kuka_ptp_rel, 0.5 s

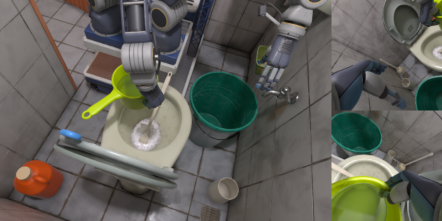R joints -59 30 -27 100 -149 -51 130, 546 183 563, -26 -38 -89, 31 84 -45, 0, tips 13 33 103, 18 44 105, 4 44 105, -10 37 101. L joints 70 8 -2 108 42 59 -93, 426 492 701, 0 0 -100, -100 0 0, 81, tips 13 10 103, 18 -89 104, 3 -89 105, -11 -90 102. Torso joints 105. Camera 900 291 1165, -48 -6 -88, -30 95 10

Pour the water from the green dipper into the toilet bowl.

R: PTP_REL {A1 -9.09, A2 10.61, A3 -0.88, A4 -16.43, A5 3.43, A6 -7.95, A7 -5.82}
